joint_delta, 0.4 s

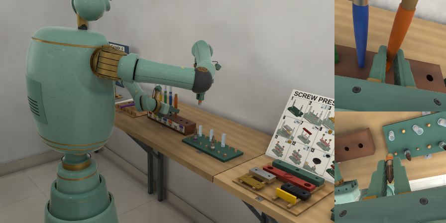R joints 82 43 -68 97 127 -129 -83, 509 -233 201, 0 0 -100, 1 -100 0, 11. L joints 73 -1 -111 92 37 -117 -30, 507 -63 92, 93 0 -36, 1 -100 0, 13. Torso joints 324. Base. Camera -523 -1304 647, 58 74 -33, 79 -62 1

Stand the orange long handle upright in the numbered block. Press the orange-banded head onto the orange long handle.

R500500500500500500500490 L500501501502503503498511
